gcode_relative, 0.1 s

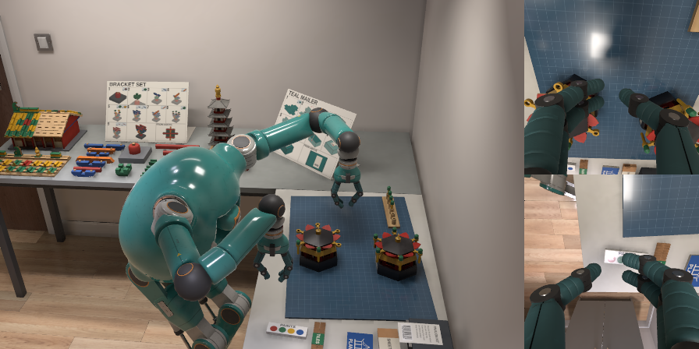R 406 -205 923, 0 0 -100, 94 35 0, 24, tips 0 -21 145, 12 20 146, -12 20 147. L 485 245 922, 0 0 -100, 94 35 0, 17, tips 0 18 146, 12 -17 147, -12 -16 147. Base. Camera 944 -1391 2008, -37 78 -50, 91 41 -3

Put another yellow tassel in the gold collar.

T1 G91 G1 X0.0 Y0.0 Z0.0 A0.0 B0.0 C0.0 S23.8
T2 G91 G1 X10.7 Y20.4 Z-2.6 A0.0 B0.0 C0.0 S16.9
